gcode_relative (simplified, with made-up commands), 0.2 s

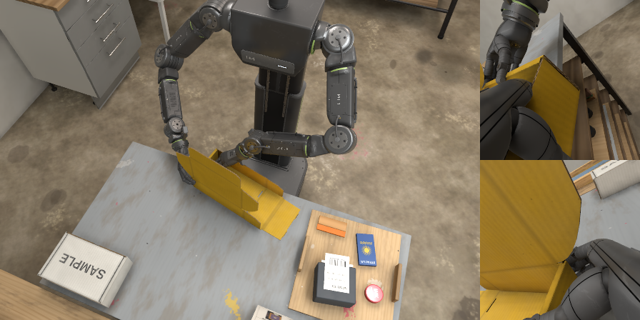R 474 -132 923, 11 93 -36, 98 -17 -11, 69, tips 24 -3 104, 18 78 105, 3 79 105, -11 80 102, -23 80 90. L 375 -54 873, 2 -3 -100, -41 91 -4, 81, tips 13 10 103, 18 -88 105, 3 -88 105, -10 -90 102, -23 -87 86. Base. Camera 1042 275 2109, -49 -20 -85, -37 93 -1

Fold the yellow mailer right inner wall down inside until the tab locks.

T1 G91 G1 X0.2 Y0.3 Z0.0 A0.0 B0.0 C0.0 S53.7
T1 M100 (thumb) -1.1 0.7 -1.2
T2 G91 G1 X-1.2 Y-4.8 Z0.3
T2 M100 (middle) 0.6 -1.4 0.5
